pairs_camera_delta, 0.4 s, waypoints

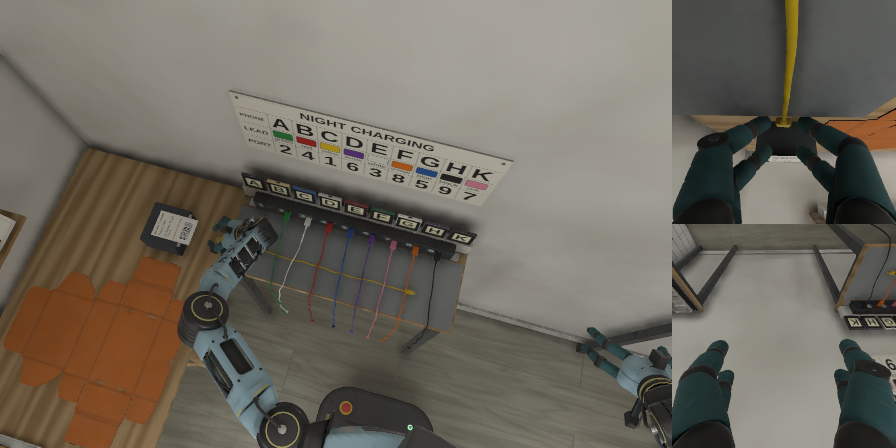R 555 244 970, 16 -24 96, -96 -26 9, 112, tips 19 -66 131, 19 66 131, -19 66 131, -19 -66 131. L -331 40 1428, -65 8 75, -26 91 -32, 27, tips 18 21 131, 19 -21 131, -19 -21 131, -19 22 131. Base. Camera 2227, 0 -33 -94

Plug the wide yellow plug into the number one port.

R: position x=+0 y=+0 z=+0 rotation rx=-0.1 ry=-0.1 rz=+0.0 thumb thumb_x=+0 thumb_y=+0 thumb_z=+0 index index_x=+0 index_y=+0 index_z=+0 middle middle_x=+0 middle_y=+0 middle_z=+0 ring ring_x=+0 ring_y=+0 ring_z=+0 | L: position x=-2 y=+0 z=+1 rotation rx=+0.6 ry=-1.9 rz=+0.5 grip=-1 thumb thumb_x=+0 thumb_y=+0 thumb_z=+0 index index_x=+0 index_y=+0 index_z=+0 middle middle_x=+0 middle_y=+0 middle_z=+0 ring ring_x=+0 ring_y=+0 ring_z=+0 | base forward=+0 left=+0 turn_left=+0.0
